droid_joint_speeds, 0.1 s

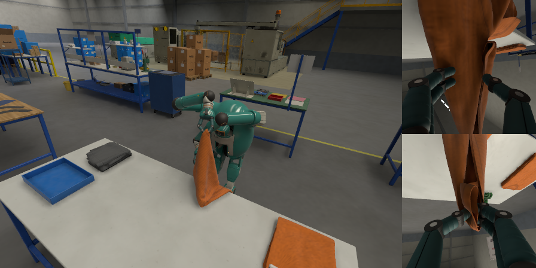R joints 110 36 -53 93 69 -89 -30, 541 58 418, 61 28 -74, -35 93 6, 0, tips 0 -4 141, 12 6 144, -12 6 145. L joints 121 -6 -122 87 75 -104 59, 461 14 128, 72 64 -27, -62 77 16, 49, tips 0 34 146, 12 -32 146, -12 -33 146. Torso joints 471. Base. Camera 1418 522 909, -78 -44 -45, -51 86 5

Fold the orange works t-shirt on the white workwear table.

[0.00, 0.00, 0.00, 0.00, 0.00, 0.00, 0.00, 1.00, 0.000, 0.000, 0.000, 0.000, 0.000, 0.000, 0.000, 0.000, 0.000, -0.06, -0.01, 0.01, 0.14, 0.01, -0.06, 0.28, 0.60, 0.000, 0.000, 0.000, 0.000, 0.000, 0.000, 0.000, 0.000, 0.000, 0.000, 0.000, 0.000, 0.00]
